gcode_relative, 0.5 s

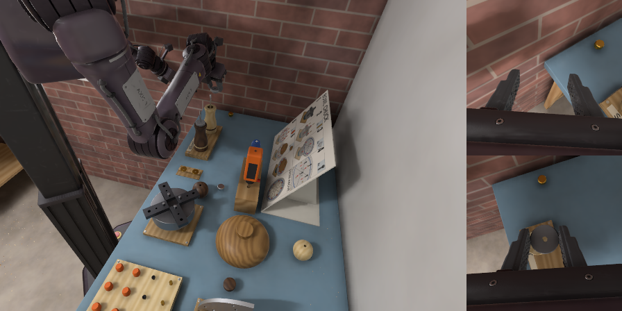R 454 128 232, 41 30 -86, 60 -80 0, 34. L 394 340 158, 73 16 -67, 22 -98 1, 59. Base. Camera 88 -668 680, 38 63 -67, 89 -45 8

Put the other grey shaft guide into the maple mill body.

T1 G91 G1 X-10.5 Y10.0 Z2.3 A0.2 B0.3 C-2.5 S28.6
T2 G91 G1 X0.1 Y0.6 Z0.3
